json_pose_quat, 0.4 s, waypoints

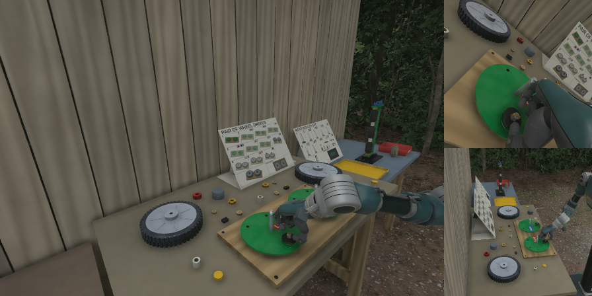R 392 -11 56, 9 -1 -100, 99 -7 9, 17, tips 17 23 107, 18 67 108, 7 43 72, -10 41 62, -21 39 56. Base. Camera 75 439 501, 77 -56 -31, -60 -80 -5
{"arm": {"position": [0.392, -0.011, 0.056], "rotation": [0.036, 0.729, 0.682, 0.031], "gripper": 0.017, "thumb": [0.017, 0.023, 0.107], "index": [0.018, 0.067, 0.108], "middle": [0.007, 0.043, 0.072], "ring": [-0.010, 0.041, 0.062], "little": [-0.021, 0.039, 0.056]}, "base": [0.000, 0.000, 0.000]}

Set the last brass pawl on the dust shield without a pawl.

{"arm": {"position": [0.403, -0.026, 0.092], "rotation": [0.036, 0.740, 0.671, 0.031], "gripper": 0.012, "thumb": [0.017, 0.028, 0.107], "index": [0.018, 0.066, 0.108], "middle": [0.007, 0.044, 0.074], "ring": [-0.010, 0.041, 0.065], "little": [-0.021, 0.039, 0.059]}}
